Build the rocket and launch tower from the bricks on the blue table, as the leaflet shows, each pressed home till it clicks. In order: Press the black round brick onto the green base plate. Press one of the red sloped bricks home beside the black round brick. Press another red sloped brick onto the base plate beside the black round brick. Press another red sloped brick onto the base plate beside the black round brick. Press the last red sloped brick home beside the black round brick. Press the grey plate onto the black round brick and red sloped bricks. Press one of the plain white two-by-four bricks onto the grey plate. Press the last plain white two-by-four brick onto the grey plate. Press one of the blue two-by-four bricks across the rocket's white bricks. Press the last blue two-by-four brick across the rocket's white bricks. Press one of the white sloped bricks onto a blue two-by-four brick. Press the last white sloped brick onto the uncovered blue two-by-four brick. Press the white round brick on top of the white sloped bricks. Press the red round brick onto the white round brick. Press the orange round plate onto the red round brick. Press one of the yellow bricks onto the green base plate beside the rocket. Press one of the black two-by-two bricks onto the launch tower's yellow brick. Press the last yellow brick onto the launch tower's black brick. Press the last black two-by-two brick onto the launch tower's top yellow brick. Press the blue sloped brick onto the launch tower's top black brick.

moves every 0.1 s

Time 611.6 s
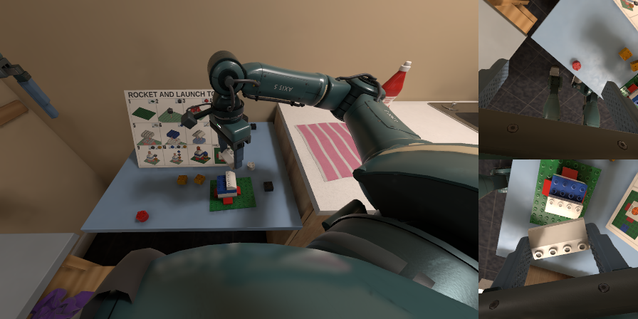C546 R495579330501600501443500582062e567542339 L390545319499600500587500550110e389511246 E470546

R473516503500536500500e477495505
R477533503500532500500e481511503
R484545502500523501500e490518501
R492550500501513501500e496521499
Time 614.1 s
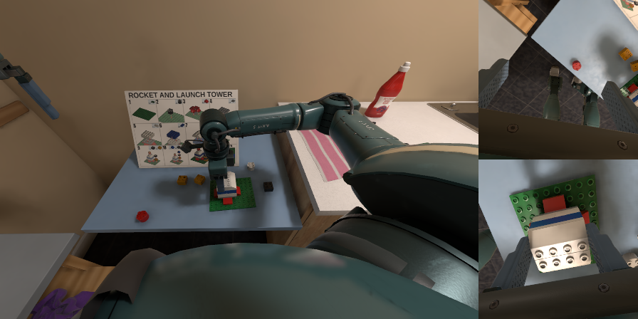C546 R486607331501600502489499599062e560552340 L390545319499600500586500550110e389511246 E470546

hold
hold
hold
R500500500500500499514
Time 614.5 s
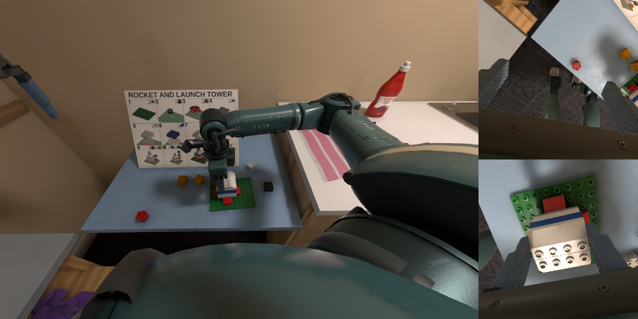C546 R486607331501600502490499599062e560552340 L390545319499600500586500550110e389511246 E470546

R500500500500500499512
R500500500
hold
R500498500
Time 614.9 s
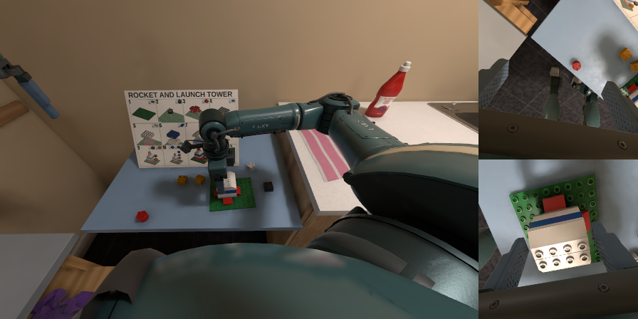C546 R486607331502600502490499599074e559551340 L390545319499600500587500550110e389511246 E470546

R500488500
R502477502500500500492
R510472512
R520475524500500500488
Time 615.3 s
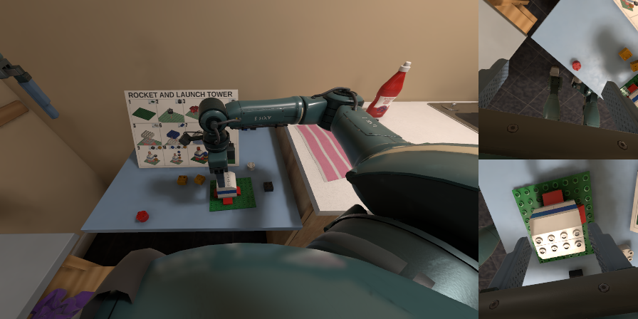C546 R488600333502600502490499599066e561548340 L390545319499600500587500550110e389511246 E470546

R531491536
R538507544
R541519548499500500500
R539524547
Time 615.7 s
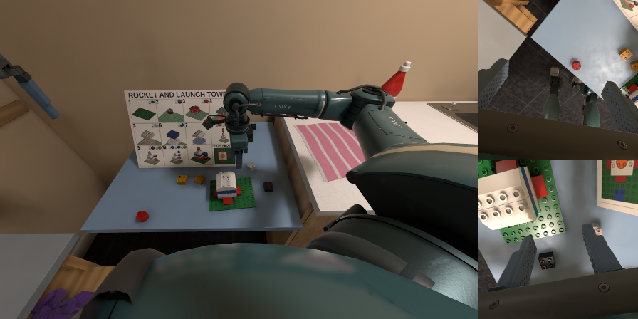C546 R500599347501600501490499599055e575547336 L390545319499600500586500550110e389511246 E470546

R534531539
R526535529
R515533517500500501500
R506526508e501504499
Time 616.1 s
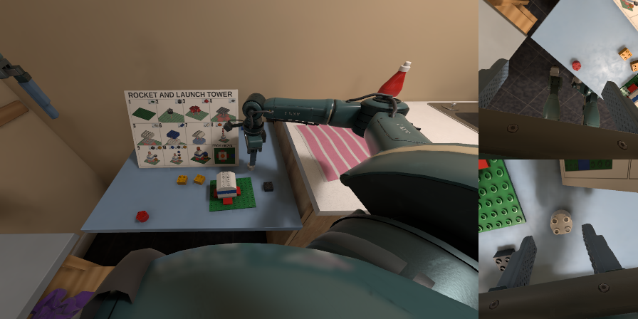C546 R513613363501600500489500599055e581550333 L390545319499600500587500550110e389511246 E470546

R501515502
hold
hold
hold
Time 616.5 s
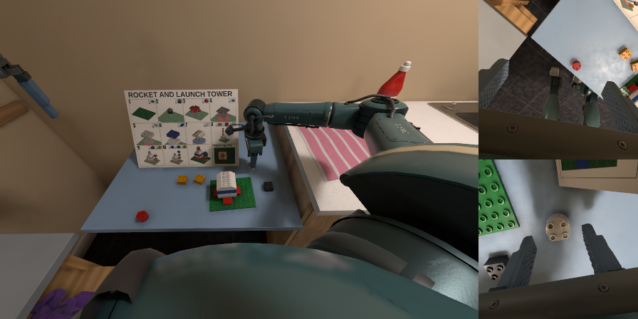C546 R514617363501600500489500599055e581550333 L390545319499600500586500550110e389511246 E470546

R500511500
R500521499500500500489
R500521499
R500513500
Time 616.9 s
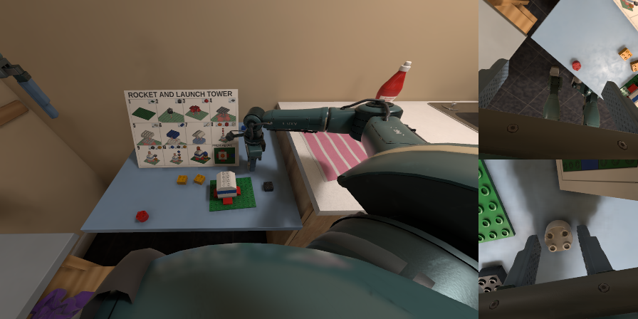C546 R514624363501600500489500599044e580553333 L390545319499600500587500550110e389511246 E470546

hold
hold
R499500500
R499500500500500500476
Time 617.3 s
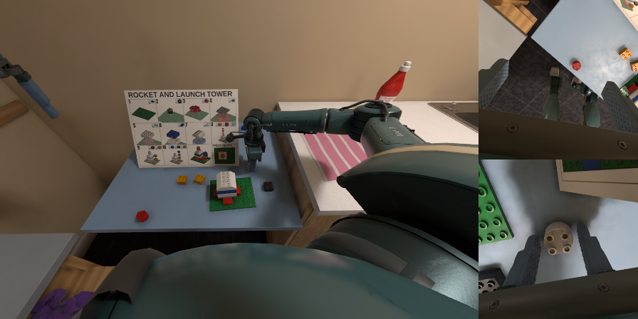C546 R514624363501600500489500599043e580553333 L390545319499600500587500550110e389511246 E470546

hold
hold
hold
hold
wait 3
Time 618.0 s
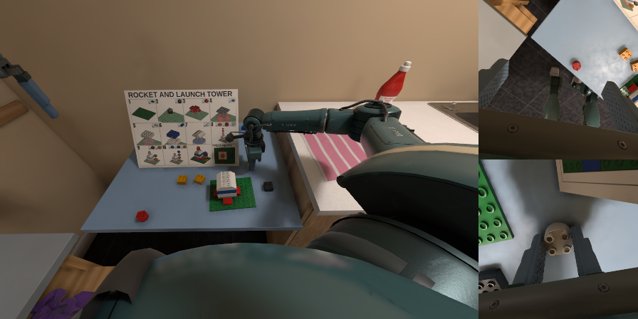C546 R514624363501600500489500599030e580553333 L390545319499600500587500550110e389511246 E470546

R500488500
R500474499
R497459496
R492452490
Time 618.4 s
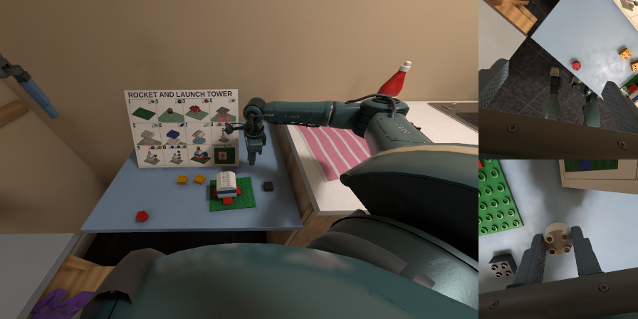C546 R513612362500600500489500599030e581550333 L390545319499600500586500550110e389511246 E470546

R483451478
R474458466500499499500
R467469455500498499500
R463480451500497500500
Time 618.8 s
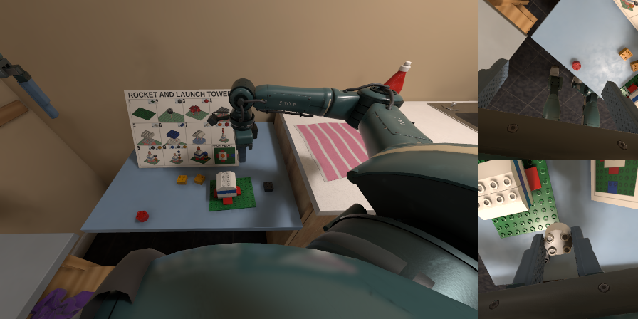C546 R501596347501600501488499599030e576546336 L390545319499600500586501550110e389511246 E470546

R465490452499497500500e469496511
R469497457499497500500e469500509
R480507472e479505505
R490515486499499501500e491509501
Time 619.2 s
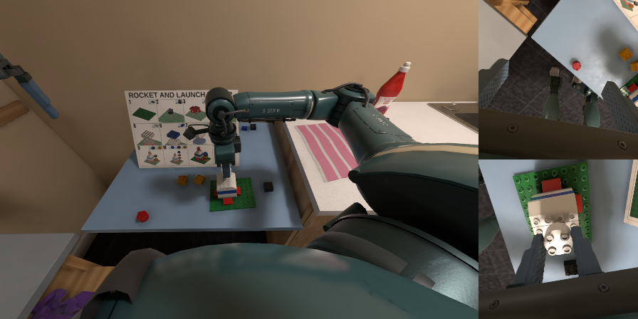C546 R491597332501600501484500599030e565546340 L390545319499600500587500550110e389511246 E470546

R497513496e498504500
Re501500500
hold
R500500500
hold
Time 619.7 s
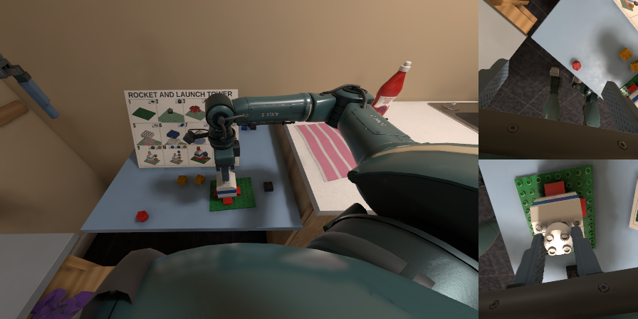C546 R490599332500600500484500599030e564547340 L390545319499600500586500550110e389511246 E470546

R500502500
R500503500
R500504500
R500504501
